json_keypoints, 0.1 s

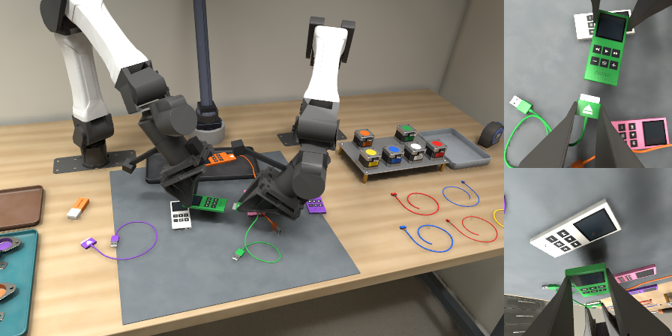R 320 -111 52, 26 50 -83, -90 44 -1, 39. L 378 -10 63, -18 -49 -85, -91 41 -4, 25. Camera 1041 -236 642, -77 28 -57, 30 95 6
{"right": {"points": [289.0, -171.2, 151.4, 346.1, -124.1, 52.5, 293.3, -98.2, 51.8]}, "left": {"points": [400.6, 48.4, 165.2, 358.0, -0.6, 61.9, 398.9, -19.2, 63.6]}}

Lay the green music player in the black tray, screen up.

{"right": {"points": [288.8, -171.1, 151.5, 341.4, -121.8, 52.5, 297.7, -100.4, 51.9]}, "left": {"points": [400.0, 47.2, 165.2, 361.8, -4.2, 62.2, 393.6, -18.6, 63.5]}}
